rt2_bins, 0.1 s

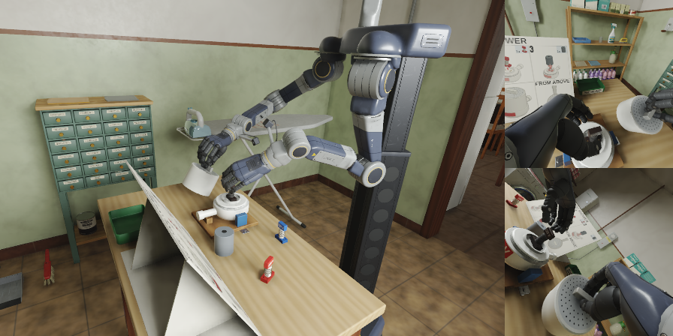R 552 29 132, 48 31 -82, 32 81 50, 9, tips 15 33 125, 20 57 126, 4 57 126, -12 50 122, -27 53 109. L 452 190 148, 33 -56 -76, -87 -50 0, 41, tips 15 -17 125, 21 -73 125, 4 -74 126, -13 -75 122, -27 -74 109. Base. Camera 450 1039 536, -6 -92 -38, -100 4 5

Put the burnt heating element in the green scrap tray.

0 128 128 128 128 128 128 255 128 128 128 128 128 128 128 128 128 128 128 128 128 128 128 129 126 123 128 128 128 169 128 131 128 128 130 128 128 130 128 128 130 128 128 128 128 128 128 128
